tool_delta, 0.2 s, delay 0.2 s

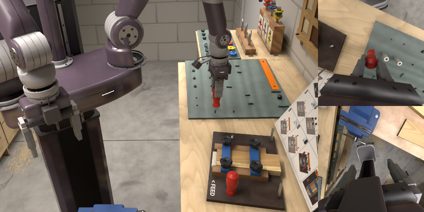R -258 468 592, 0 100 0, -84 0 -55, 94. L 196 653 1103, 0 100 0, -13 0 99, 33. Base. Camera 1630, -2 54 84, 100 4 0

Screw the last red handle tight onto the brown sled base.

R500499500 L495464493501500438490 B500500500
